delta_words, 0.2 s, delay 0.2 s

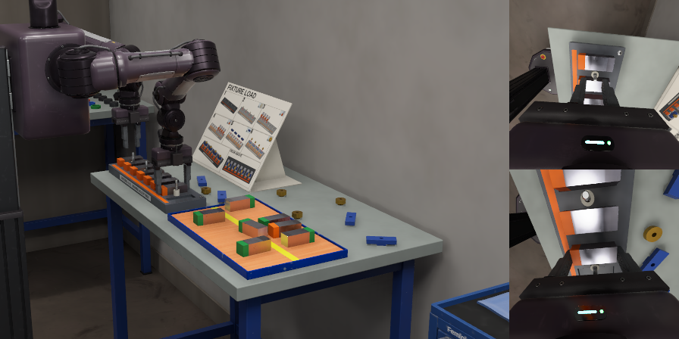R -241 715 2263, 0 100 0, 87 0 48, 79. L -401 655 2544, 0 100 0, 87 0 49, 29. Base. Camera 744, 0 28 96, 100 0 0

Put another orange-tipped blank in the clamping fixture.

R left 1 down 1 tipaway 0 open 12 L right 0 tipaway 0 B500500500
